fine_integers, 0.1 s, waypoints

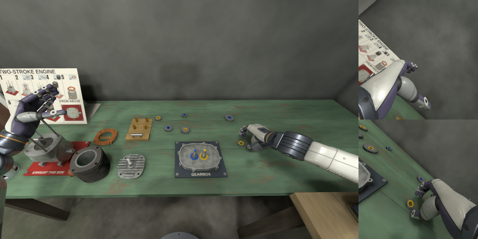R 502 -316 52, 23 3 -97, 96 14 24, 41, tips 15 19 125, 24 75 125, 7 75 125, -10 40 66, -22 39 60. L 486 399 300, 61 -78 11, -73 -61 -31, 96, tips 15 12 123, 21 -106 124, 4 -106 125, -13 -107 122, -28 -104 102. Base. Camera 132 -1 553, 71 -1 -70, -1 -100 0
50183,-31583,5229,19480,22481,2689,4121,1514,1862,12467,2380,7475,12494,651,7491,12528,-1015,4038,6591,-2160,3949,5985,48630,39870,29955,15101,-10597,19736,9600,1501,1196,12309,2112,-10565,12424,396,-10618,12530,-1257,-10690,12154,-2815,-10437,10222,0,0,0

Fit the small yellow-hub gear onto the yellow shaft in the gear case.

51145,-31233,3289,20334,23679,494,4143,1522,1793,12485,2377,7480,12491,657,7544,12519,-1020,3985,6669,-2136,3950,6000,48633,39883,29947,15098,-10598,19736,9600,1501,1195,12310,2112,-10562,12425,396,-10616,12531,-1257,-10692,12153,-2815,-10436,10223,0,-37,-3
